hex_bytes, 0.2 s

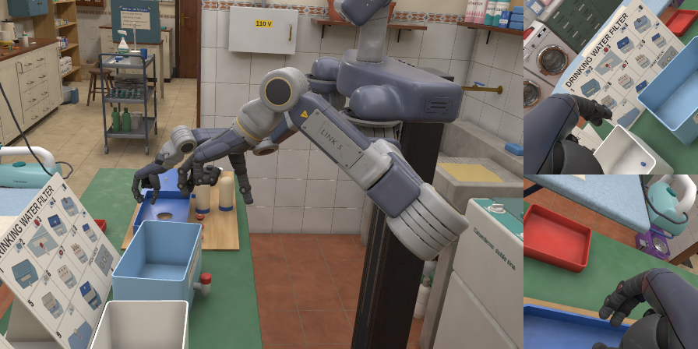R -327 641 1349, -2 100 -6, -96 0 26, 24, tips 15 27 124, 24 67 125, 6 66 125, -10 40 66, -22 39 60. L -61 353 786, 0 100 0, 97 0 -26, 96, tips 15 12 123, 24 -105 124, 6 -106 125, -10 -40 66, -22 -39 60. Base. Camera 740, 2 37 93, 100 -6 0

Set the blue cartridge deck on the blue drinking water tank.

7F18037F38028007E4BF580080080080080080080080080080080080080080080081180281F8008008000008007CF8067FF8478078008338008008008008008008007FD8097FE
